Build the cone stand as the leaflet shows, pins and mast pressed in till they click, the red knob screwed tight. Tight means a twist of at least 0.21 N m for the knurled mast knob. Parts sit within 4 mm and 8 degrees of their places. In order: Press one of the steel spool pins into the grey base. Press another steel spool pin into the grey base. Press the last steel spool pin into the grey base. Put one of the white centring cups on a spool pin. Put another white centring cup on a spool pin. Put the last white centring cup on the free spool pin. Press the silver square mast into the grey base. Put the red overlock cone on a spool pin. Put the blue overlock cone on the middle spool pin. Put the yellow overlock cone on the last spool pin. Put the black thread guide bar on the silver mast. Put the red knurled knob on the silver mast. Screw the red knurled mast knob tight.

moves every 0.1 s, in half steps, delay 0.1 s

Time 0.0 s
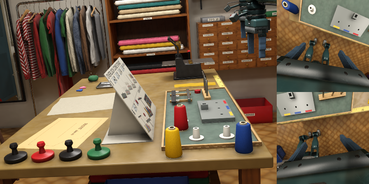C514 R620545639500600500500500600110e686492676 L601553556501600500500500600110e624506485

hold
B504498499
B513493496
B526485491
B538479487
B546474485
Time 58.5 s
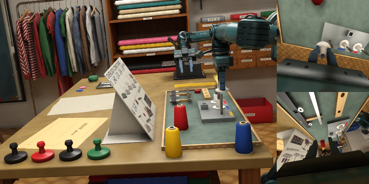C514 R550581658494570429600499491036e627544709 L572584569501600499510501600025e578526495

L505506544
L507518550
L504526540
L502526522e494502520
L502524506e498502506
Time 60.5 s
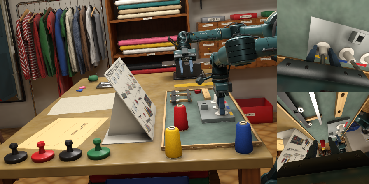C514 R550581658494570429600499491036e627544709 L573612579501600499510501600038e573539507

R500510500 L500488500
R500532500 L500470500
R502556500 L500454500
R502576500 L500442500
R500576500 L500438500
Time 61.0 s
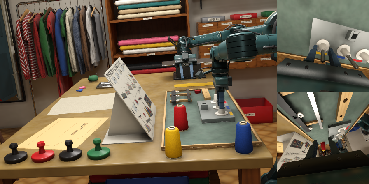C514 R550590658494570429600499491036e627546709 L573605579501600499510501600038e573536506

R500558500 L500436500
R500534502 L500440492500500500534
R502514500 L498448478
L489458452
L481464422
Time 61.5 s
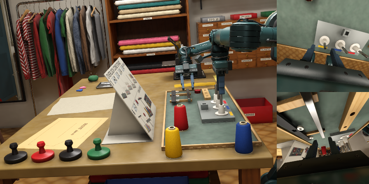C514 R550601658494570429600499491036e627550708 L573589575500600499510500600056e575528503

L477472404e539490414
L477476400e547488413
L483482418e541496432
L489488444
L492494468
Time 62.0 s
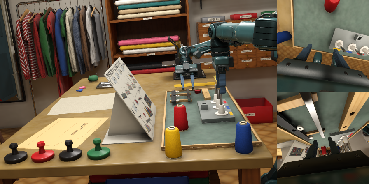C514 R551601658494570429600499491036e627551708 L568582552501600500510500600072e585525481

L496498486498500500500
hold
hold
hold
hold
R500516502500502500500
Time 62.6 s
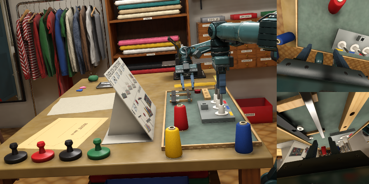C514 R550601658494570429600499491036e627550708 L567581549501600499510501600072e588526478

R500532504500504500500
R502544504
R502546502
R500542502e496506496
R500530500e494504496
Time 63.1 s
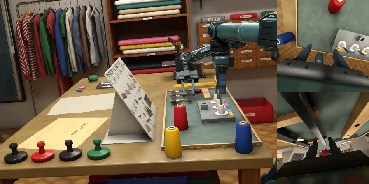C514 R551611658493570429599499489036e627554707 L567581549501600499510501600072e588526478

R500514500
R500506500
hold
R500500500500500500464
hold
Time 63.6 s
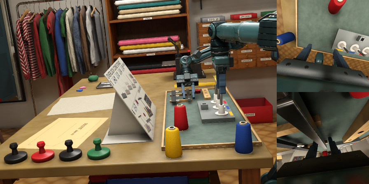C514 R551614658493570429599499489035e626554706 L567581549501600499510501600072e588526478

hold
hold
hold
hold
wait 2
R500480500504496500500
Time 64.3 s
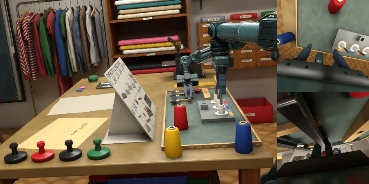C514 R551614658493570429599499489013e626554706 L567581549501600499510501600072e588526478

R502460498510490500500
R506448490522478500500
R510448480536466500500
R510452468542458502500
R512460460542456506500
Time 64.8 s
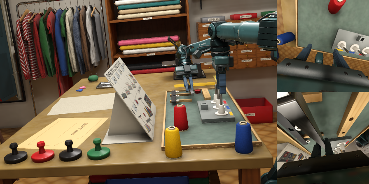C514 R552603655505583445600500509013e623548706 L567581549501600499510501600072e588526478

R511468454542456510500
R511474452542458514500
R509476448540458516500
R507478446536458518500e458466466 Le500502500
R505480446534456522500
